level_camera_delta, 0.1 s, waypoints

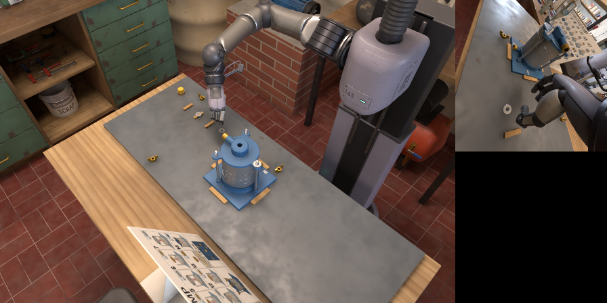R -43 808 782, 2 100 0, 3 0 -100, 20, tips 14 17 90, 14 62 91, 5 37 62, -9 34 55. Base. Camera 1755, -2 78 62, 100 3 0

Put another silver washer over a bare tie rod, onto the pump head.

R494545515499498502499t500501501i500500500m500500499r500500499 B500500500
